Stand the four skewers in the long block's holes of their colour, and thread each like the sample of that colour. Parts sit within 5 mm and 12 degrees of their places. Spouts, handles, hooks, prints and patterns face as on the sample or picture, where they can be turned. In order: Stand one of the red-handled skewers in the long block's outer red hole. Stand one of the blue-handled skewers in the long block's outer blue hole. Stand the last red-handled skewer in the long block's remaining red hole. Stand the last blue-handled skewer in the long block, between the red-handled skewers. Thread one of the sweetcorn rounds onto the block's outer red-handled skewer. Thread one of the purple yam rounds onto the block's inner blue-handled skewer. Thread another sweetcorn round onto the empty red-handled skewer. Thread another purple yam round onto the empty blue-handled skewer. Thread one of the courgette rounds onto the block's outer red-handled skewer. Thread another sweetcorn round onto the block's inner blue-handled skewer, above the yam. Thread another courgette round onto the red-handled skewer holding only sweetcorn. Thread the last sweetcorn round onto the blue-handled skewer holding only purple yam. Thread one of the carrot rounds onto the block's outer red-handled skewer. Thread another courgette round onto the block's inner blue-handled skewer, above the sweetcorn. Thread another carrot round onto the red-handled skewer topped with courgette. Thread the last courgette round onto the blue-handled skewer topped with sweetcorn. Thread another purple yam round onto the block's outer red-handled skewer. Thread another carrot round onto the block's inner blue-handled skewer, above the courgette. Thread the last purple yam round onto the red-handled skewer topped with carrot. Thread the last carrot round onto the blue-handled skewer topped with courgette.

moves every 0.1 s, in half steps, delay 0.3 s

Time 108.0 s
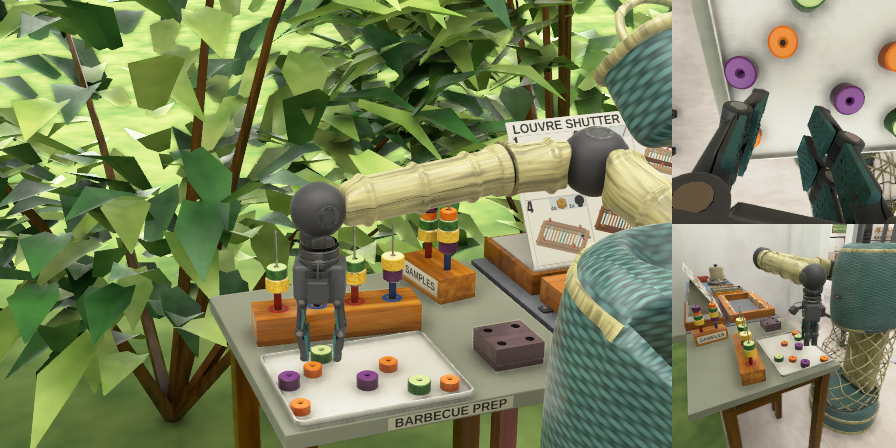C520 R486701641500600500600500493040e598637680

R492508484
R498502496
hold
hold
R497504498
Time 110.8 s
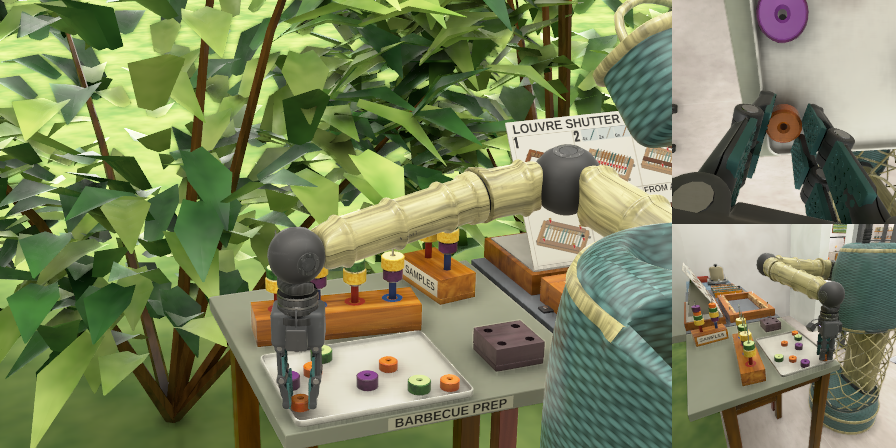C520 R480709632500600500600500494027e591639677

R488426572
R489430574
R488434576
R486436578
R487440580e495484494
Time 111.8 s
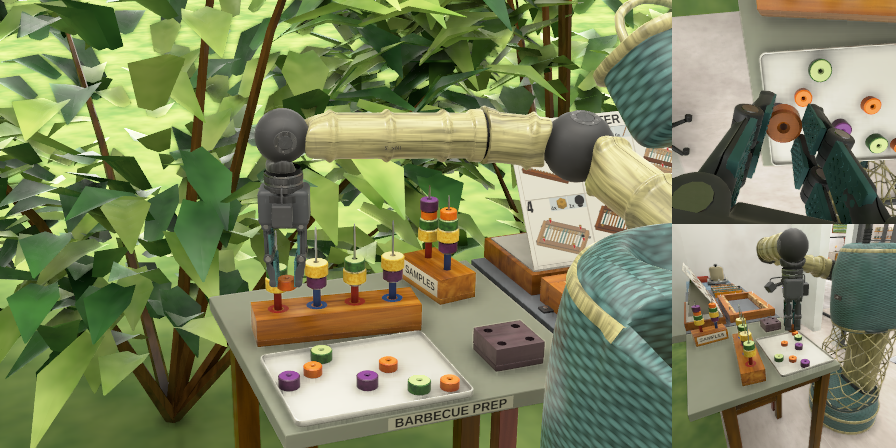C520 R474671670500600499600500494027e593625675

R485470589
R486480582
R489492562
R493502540
R496504519
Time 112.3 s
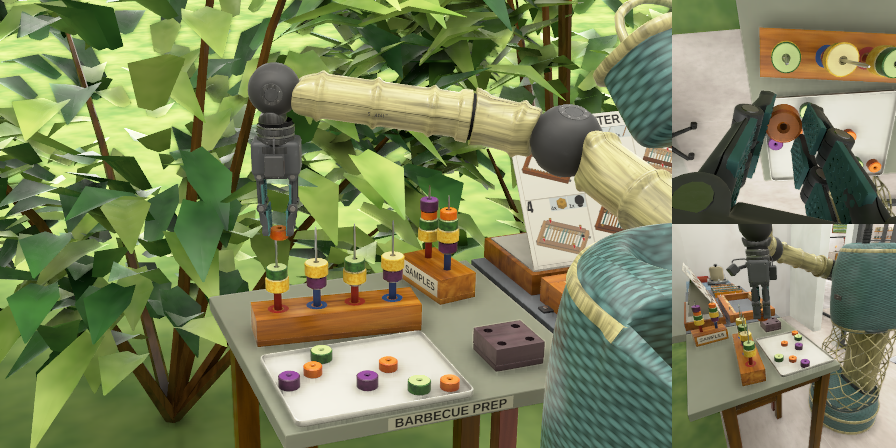C520 R470660694500600499600500494027e585623669

hold
hold
hold
R502508501
R502514501
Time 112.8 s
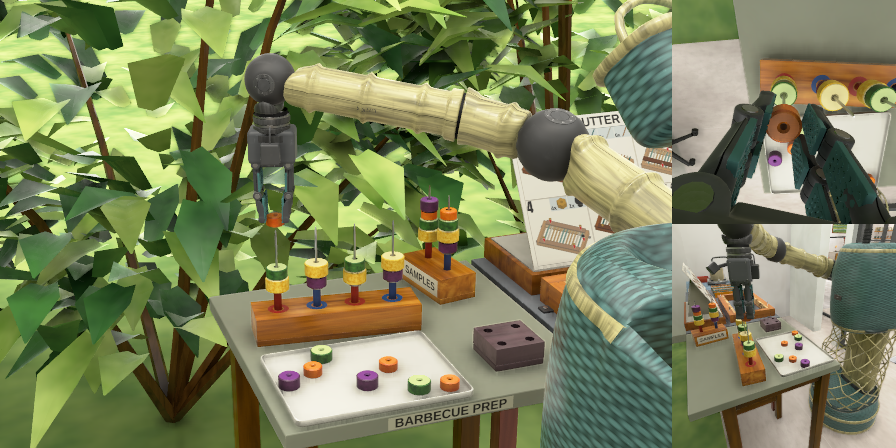C520 R469660702500600500600500494027e582623668

R500518500
R500522500
R500530500
R500540500
R498560499
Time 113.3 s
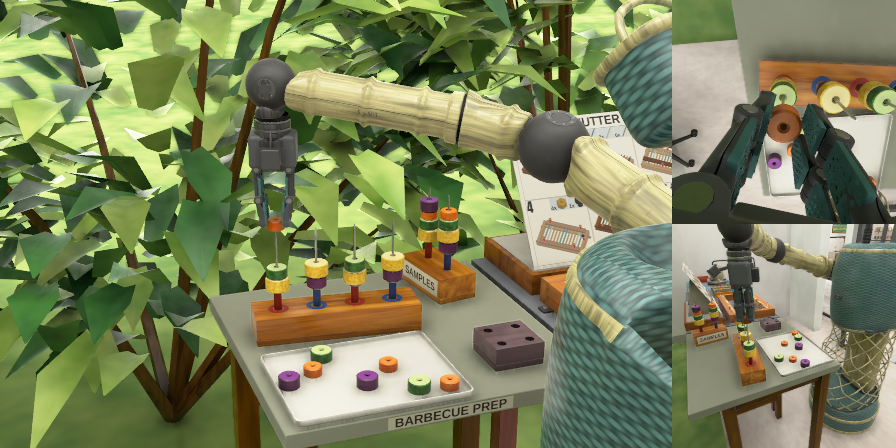C520 R469664702500600500600500494027e583625669

R497574500
R499570502
R499558502
R500544500
R500536500
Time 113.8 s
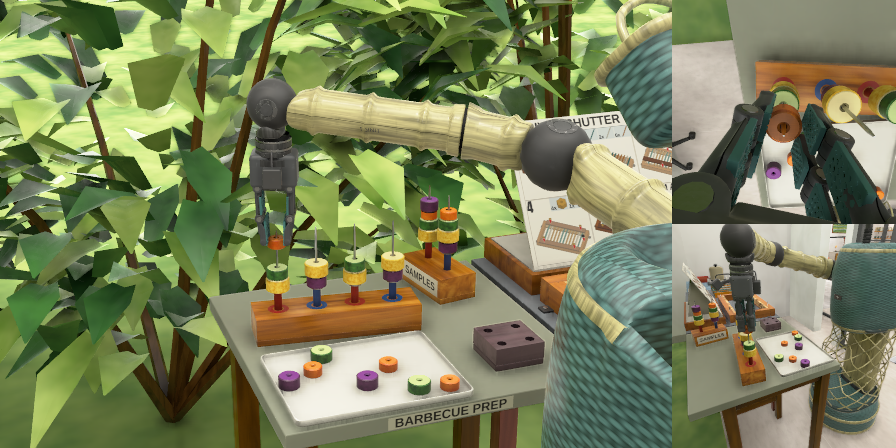C520 R469673702500600500600500494027e584629671

R499524502
hold
hold
R500508500
R499502502500500500514
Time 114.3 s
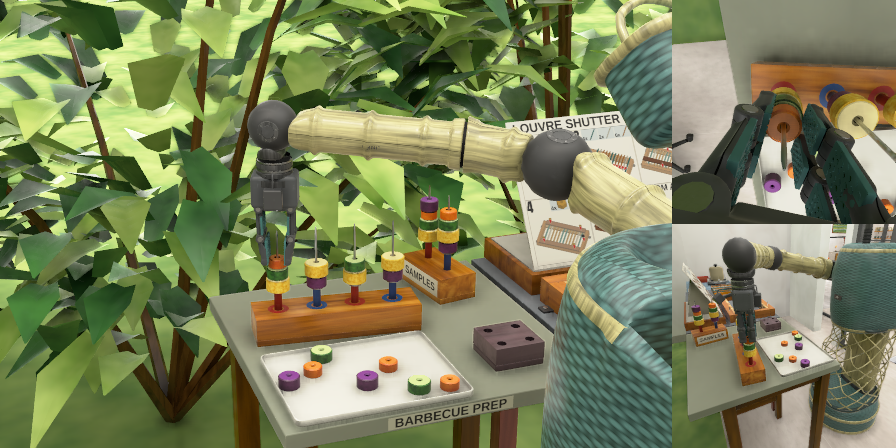C520 R469680702500600500600500494027e585633672

hold
hold
R501498498
hold
hold
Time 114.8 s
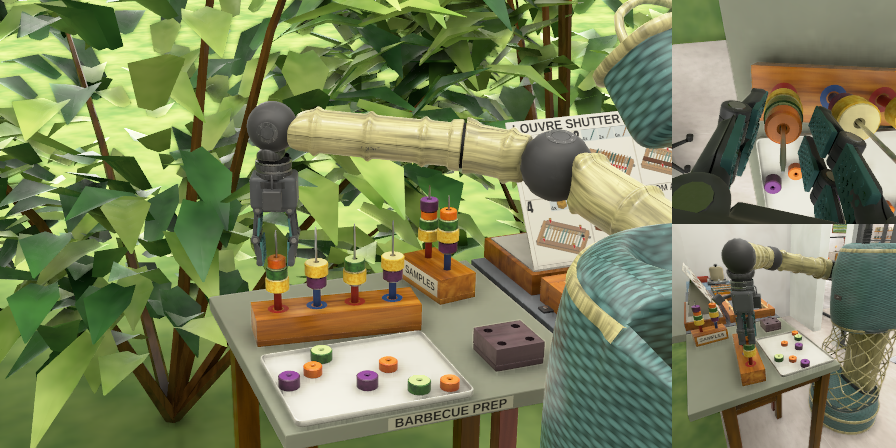C520 R469681702500600500600500494041e585634672

hold
R498490489
R499480474
R504470455
R509468439500500500504
R518492433
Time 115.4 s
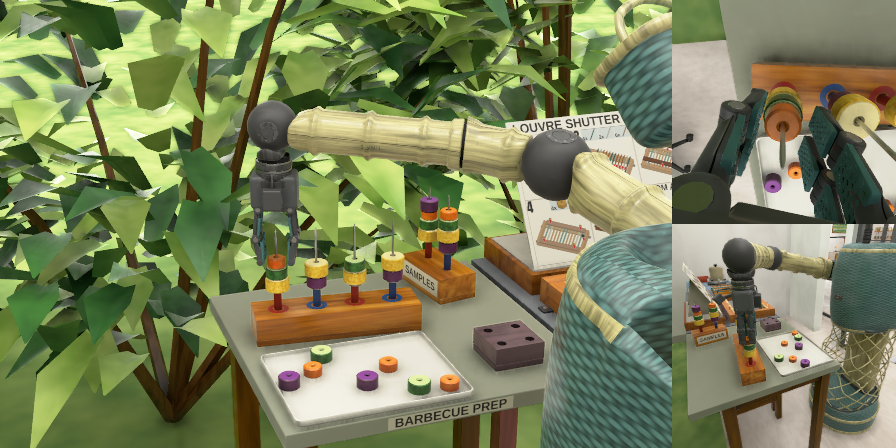C520 R469679701500600500600500494041e586632672

R525522437
R535554451498498499500
R540576460
R543590470498498499500
R543590480500498500500e544548528
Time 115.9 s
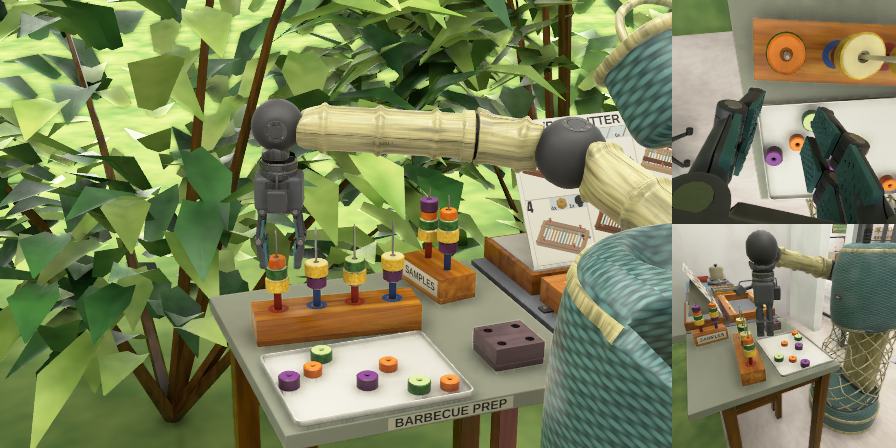C520 R473678685500600501600500495045e594630677

R539586482499498502500
R536576482497498500500
R529554485498498499500
R519530484
R510512490
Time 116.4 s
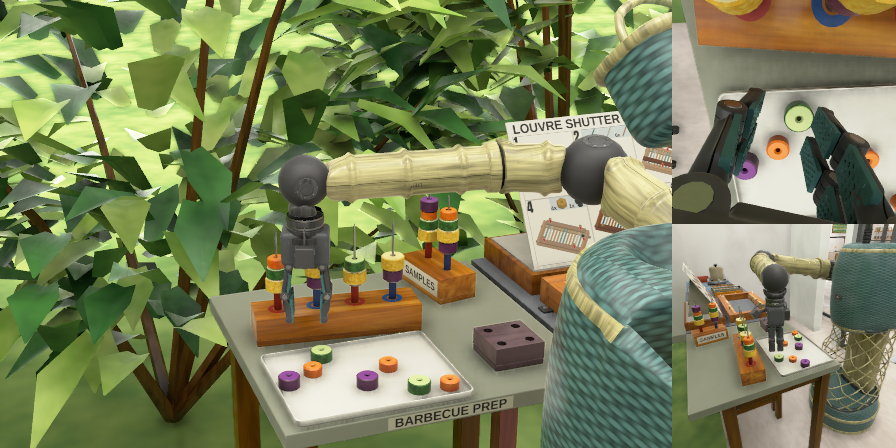C520 R484702678499600501600501497045e606642683

hold
hold
hold
R501510498
R503520500
